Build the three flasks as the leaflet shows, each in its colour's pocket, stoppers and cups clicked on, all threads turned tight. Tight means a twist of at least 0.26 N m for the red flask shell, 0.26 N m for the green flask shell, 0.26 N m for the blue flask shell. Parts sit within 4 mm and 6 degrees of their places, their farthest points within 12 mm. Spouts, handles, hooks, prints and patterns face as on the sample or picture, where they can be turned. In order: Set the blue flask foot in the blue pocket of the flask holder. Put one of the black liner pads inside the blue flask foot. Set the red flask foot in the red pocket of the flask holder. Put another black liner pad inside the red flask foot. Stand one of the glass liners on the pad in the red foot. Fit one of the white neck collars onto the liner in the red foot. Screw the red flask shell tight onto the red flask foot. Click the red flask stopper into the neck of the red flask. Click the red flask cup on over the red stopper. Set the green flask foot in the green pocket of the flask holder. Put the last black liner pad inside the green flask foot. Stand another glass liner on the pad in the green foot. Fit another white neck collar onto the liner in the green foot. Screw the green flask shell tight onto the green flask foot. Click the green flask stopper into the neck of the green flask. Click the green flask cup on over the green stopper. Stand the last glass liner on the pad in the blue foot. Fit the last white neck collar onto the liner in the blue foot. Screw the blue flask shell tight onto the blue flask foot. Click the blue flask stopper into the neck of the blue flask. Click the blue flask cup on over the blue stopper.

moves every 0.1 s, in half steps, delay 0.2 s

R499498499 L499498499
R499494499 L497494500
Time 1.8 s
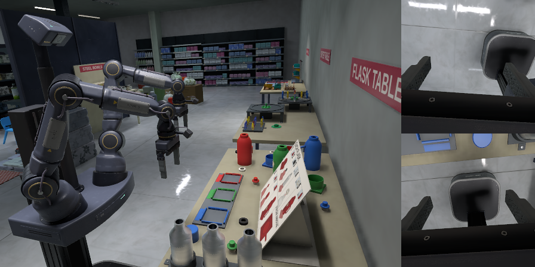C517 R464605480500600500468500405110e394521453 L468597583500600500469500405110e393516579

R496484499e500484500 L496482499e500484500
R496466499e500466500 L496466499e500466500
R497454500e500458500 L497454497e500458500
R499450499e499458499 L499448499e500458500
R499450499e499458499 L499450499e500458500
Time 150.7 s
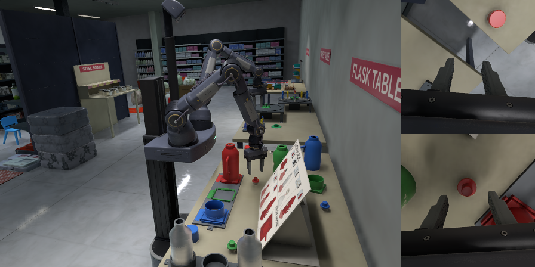C517 R560653560499600500407500463060e531522548 L590596689500600500404500471040e523496692

R499516501501500499480
R500534503
R499542501
R499538501
R499528501
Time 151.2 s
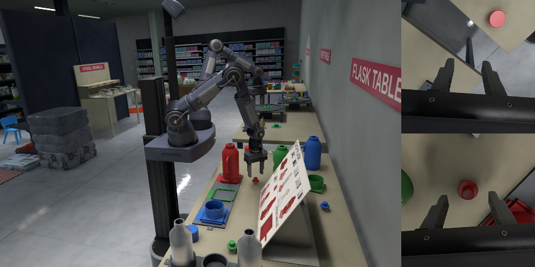C517 R560659560500600501407500463053e534527549 L590596689500600500404500471040e523496692

R497516500
R497508500
hold
hold
hold
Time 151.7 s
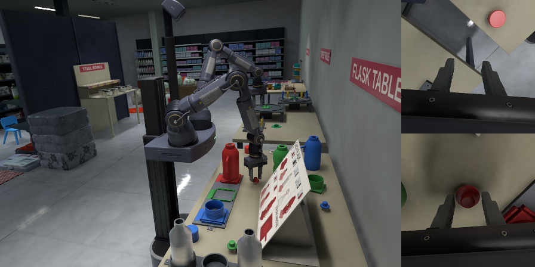C517 R560663560500600501407500463040e537530550 L590596689500600500404500471040e523496692

R499498499499500499472
hold
hold
hold
hold
hold
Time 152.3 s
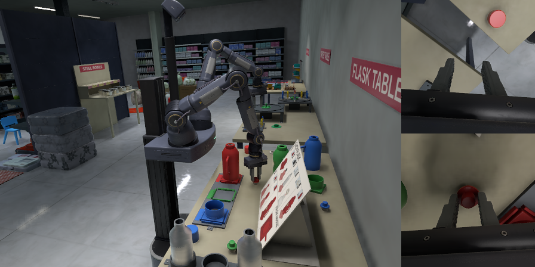C517 R560663560501600500407501463019e537530551 L590596689500600500404500471040e523496692

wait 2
R497492500500500500490
R494480500500498500500
R489456503500496500500
R483432506500492500500
R476414510500488500500
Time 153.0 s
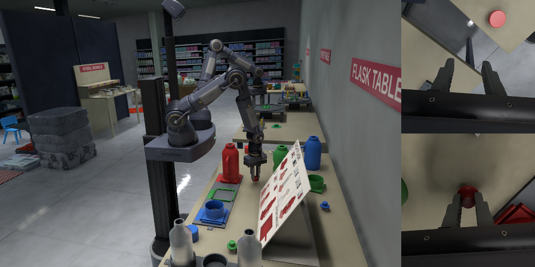C517 R559659560500600500408500462019e535526551 L590596689500600500404500471040e523496692

R469408512501486501500
R466406515501484501500e430434480
R466406515500484500500e426438481
R466408515500484500500e423442484
R465408513499484501500e419448485
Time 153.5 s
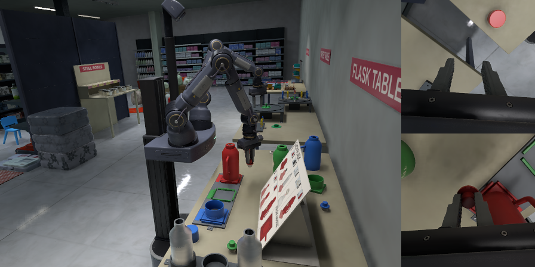C517 R552634564501600500414501450018e517507547 L590596689500600500404500471040e523496692

R463410515499484501500
R459414516500480500500
R449428520501476501500
R445444525501474501500
R444464526500474500500
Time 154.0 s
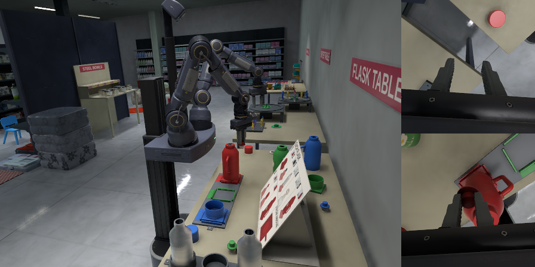C517 R541611569501600500424500435018e494495544 L590595689500600500404500471040e523497692

R448482522500474500500
R462490516500482500500
R479496507500490500500
R492498503
hold
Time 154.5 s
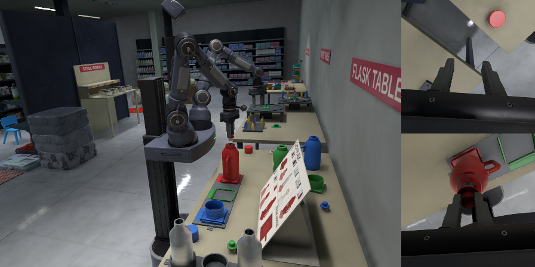C517 R530605574501600500438500422018e483492543 L590595689500600500404500471040e523497692

hold
hold
R497514497
R497526497
R497528500
R497522500
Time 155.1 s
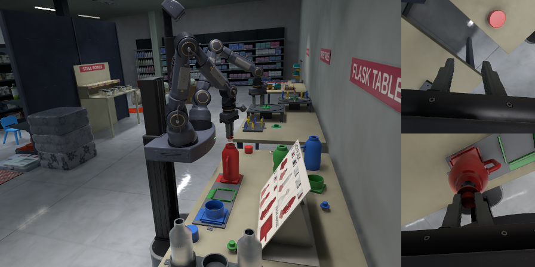C517 R530608574501600500438500421018e486492544 L590595689500600500404500471040e523497692

R497518500
R497518500
R499518499
R499516499
R497516500
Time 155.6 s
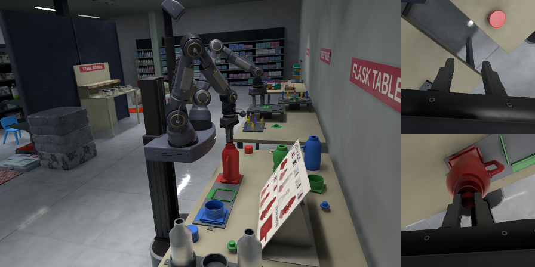C517 R530614574501600500438500421018e491493545 L590595689500600500404500471040e523497692

R497516500
R497520497
R497526497
R497528497
R497528497
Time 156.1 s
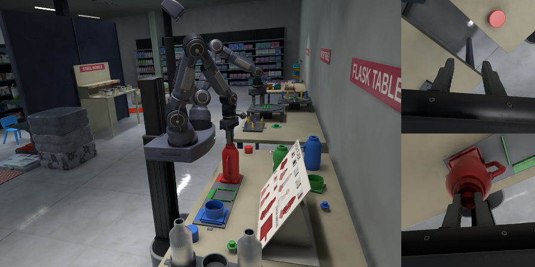C517 R530615574501600500438500421018e493494546 L590595689501600500404500471040e523496693

hold
R497526497
R497520497
R497512497
R497504497
R497500497
R497498497
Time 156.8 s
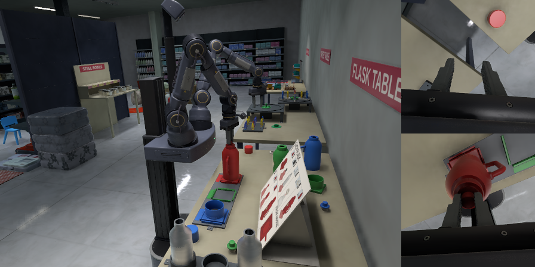C517 R530615574501600500438500421018e492494545 L590596689500600500404500471040e523497693

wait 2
R497498500500500500540
R497498500500500500540
R499498499500500500540
R499500499500500500540
R497500500500500500540
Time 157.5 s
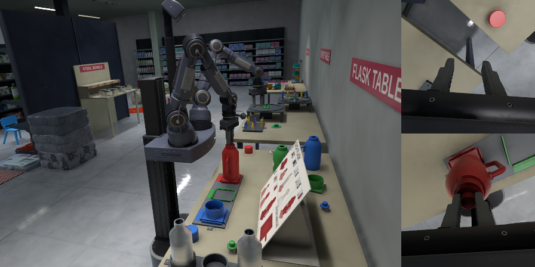C517 R530615574501600500438501421034e492494545 L590595689500600500404500471040e523497692

R497500500500500500534
hold
hold
hold
hold
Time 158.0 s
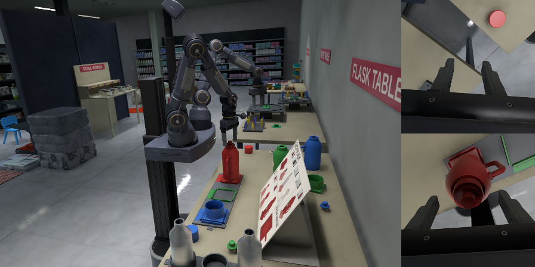C517 R530615574501600500438500421089e492494545 L590595689500600500404500471040e523497692

R499492499 L494506497500500500533
R499480499 L489518492
R499458496500498500500 L480546480
R497440486500494500500 L471570472
R497442463500484500500 L464588465
R496454438500470500500 L461596462
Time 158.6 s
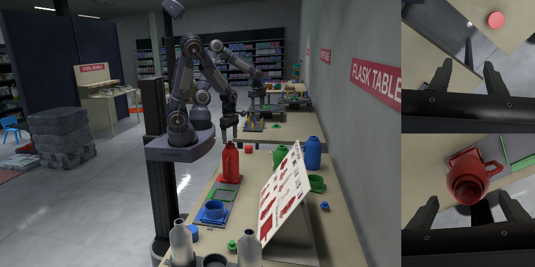C517 R530609573501600500439500421089e484492543 L587603686500600500404500471061e526498693

R499472418500460500500 L464596462
R500482402499452501500 L464598465
R497488397499448501500 L464600465
R496488395499448499500 L464600465
R496488395499448499500 L467592471
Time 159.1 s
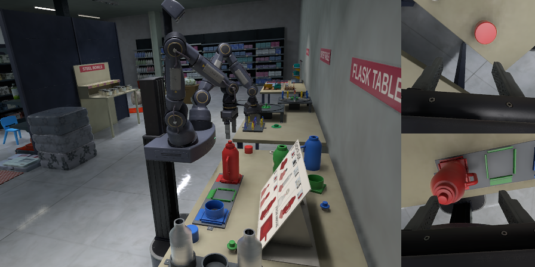C517 R530599553500600500469500405089e470492537 L578630677500600500404500470073e542506690

R497486394500446500500 L470582474
R499488395499446501500 L480556480
R499490395497446500500 L490530490
R497492397499448499500 L494510497
R497494400499450499500
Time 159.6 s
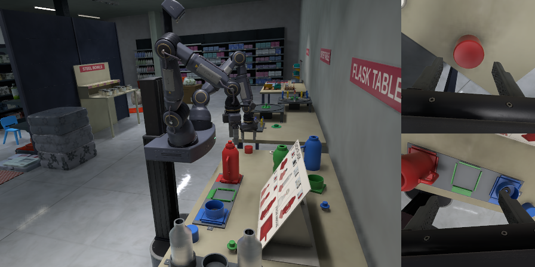C517 R530596524500600501518501402089e466492535 L571651670500600500404500470073e558516679

R499498404497452500500
R499500418499458501500
R498500445500470500500
R498500473499484499500
hold
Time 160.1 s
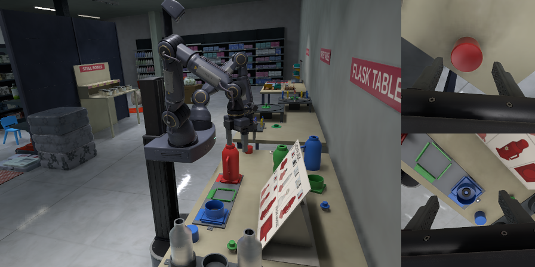C517 R530595499499600501557501418089e471495530 L571652670500600500404500470073e558516679

R499498499
hold
hold
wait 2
R499500504
hold
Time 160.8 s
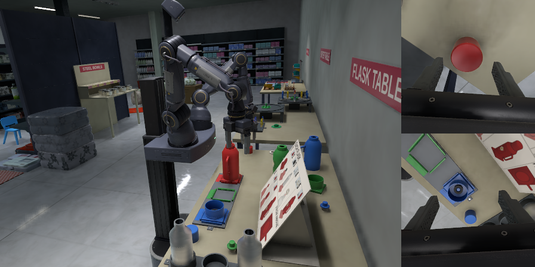C517 R530595497500600500560500420089e471495529 L571652670500600500404500470073e558516679

hold
R497498500
hold
L499504501
L500524503
L499544504
L499552504
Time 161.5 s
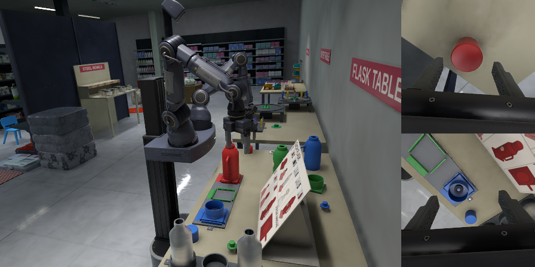C517 R530595498500600500560500420089e471495529 L571653670500600500404500470073e560518678

L499552501
L499540501
L497524500
L500510500
hold
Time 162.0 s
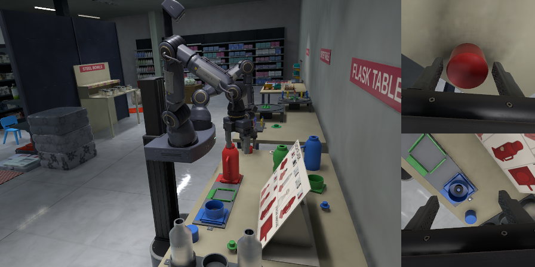C517 R530595498500600500560500420089e471495529 L571665670500600500404500470073e568529672

hold
hold
hold
L497498500500500500474
hold
L499500501
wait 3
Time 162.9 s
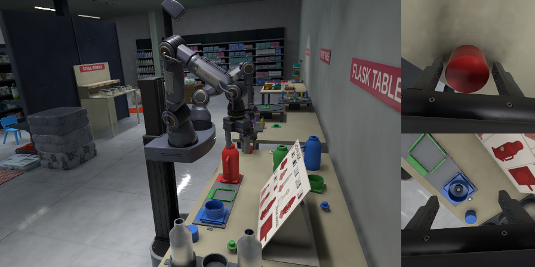C517 R530595498500600500560500420089e471495529 L571666670500600500404500470073e568530672

hold
hold
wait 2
L499492499500500500490
L496482496
L490466482
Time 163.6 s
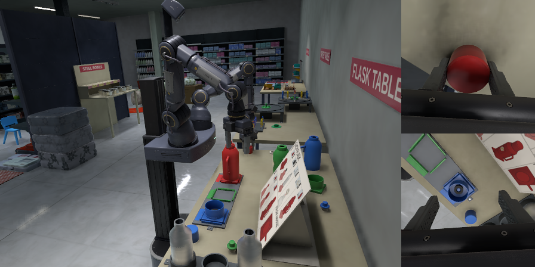C517 R530595498500600500560500420089e471495529 L571666670500600500404500470055e568529672

L483450463
L475440442
L468440430
L464440420
L464442420
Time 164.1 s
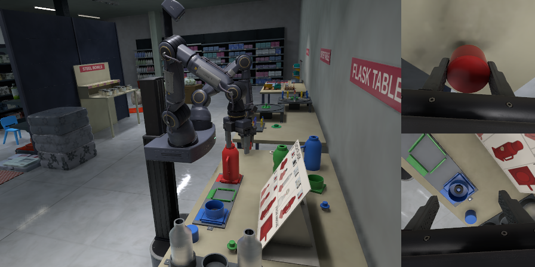C517 R530595498500600500560500420089e471495529 L566653658500600500404500470055e560516663

R499498501 L464442420
L465444421
L464444420
L464444420
L464444420500500500500
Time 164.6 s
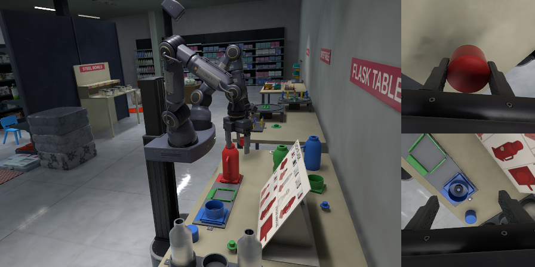C517 R530595498500600500560500420089e471495529 L556637636500600500404500470055e544503652

L465446418
L465448418
L465448418
L462448418
L464448417
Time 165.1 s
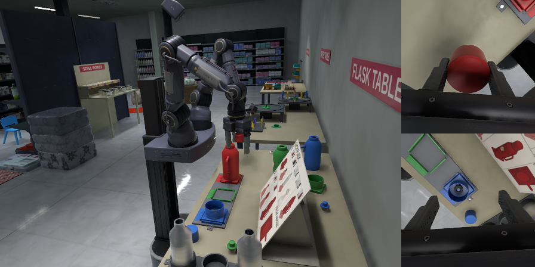C517 R530595497500600500560500420089e471495529 L546622613500600500405500470055e530495648

L464448417
L464450417
L464454417
L462458416
L465474421
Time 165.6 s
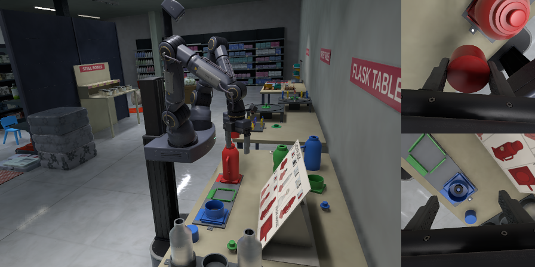C517 R530595497500600500560500420089e471495529 L537609590500600500405500470055e523493642

L469490431
L478498454
L487500476
hold
L499500501
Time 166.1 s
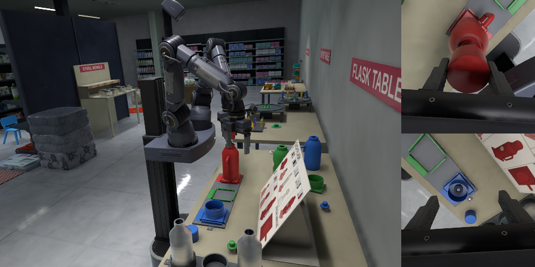C517 R530595497500600500560500420089e471495529 L530605574500600500404500470055e520496633

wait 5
L499498504
hold
hold
hold
L500514503
L503528503
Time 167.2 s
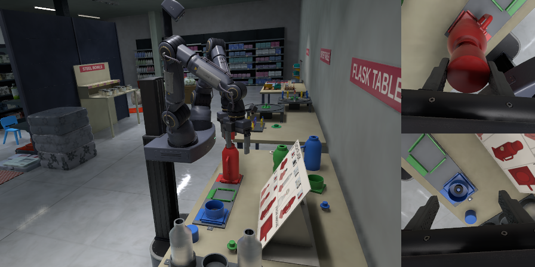C517 R530595497500600500560500420089e471495529 L530605574500600500404500470055e520496633

L501534504
L500530503
L499524501
L497520503
L499516501
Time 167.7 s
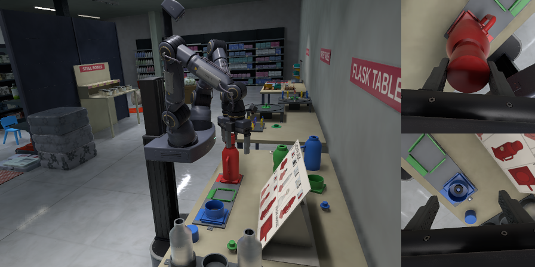C517 R530595497500600500560500420089e471495529 L530613574500600500404500470055e522498628

L500516503
L500516503
L497516503
L497516503
L499518504
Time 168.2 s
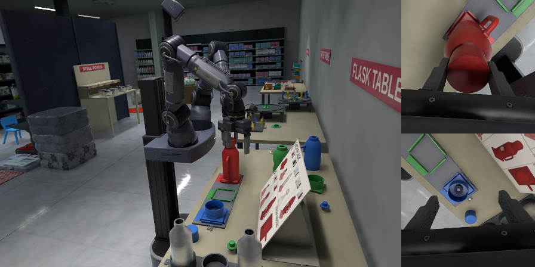C517 R530595497500600500560500420089e471495529 L530618574500600500404500470055e522500625

L499522504
L499526504
L497526503
hold
hold
hold
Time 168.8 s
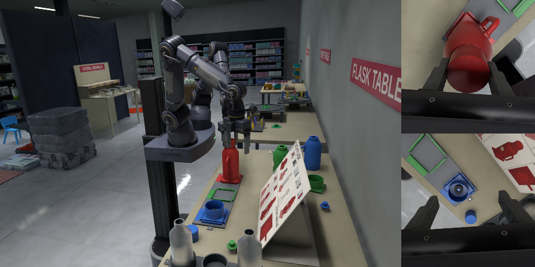C517 R529595498500600500560500420089e471495529 L530618574500600500404500470055e523500624

L499518504
L499510504
L499504504
L497498503
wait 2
L497498503500500500540
